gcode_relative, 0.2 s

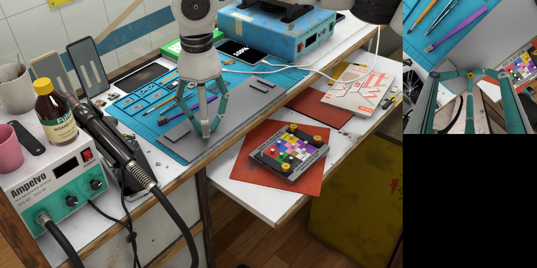R 707 80 803, 0 0 -100, -95 -31 0, 12, tips 0 -12 199, 11 7 199, -11 6 199. Base. Camera 235 498 1339, 57 -49 -65, -70 -71 -8

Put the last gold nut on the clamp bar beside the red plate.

G91 G1 X0.0 Y0.0 Z0.0 A0.0 B0.0 C0.0 S0.0
